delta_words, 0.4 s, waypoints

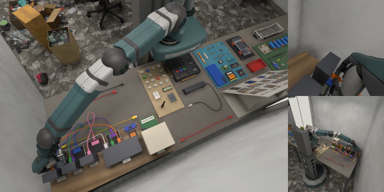R -383 751 -50, 15 96 -22, -88 3 -47, 0, tips 15 36 105, 19 56 107, 7 45 62. Base. Camera 1690, 3 93 38, 100 -3 0

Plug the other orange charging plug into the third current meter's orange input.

R right 6 down 2 near 6 tipaway 0 open 1t505520487i505480486m500500500 B500500500
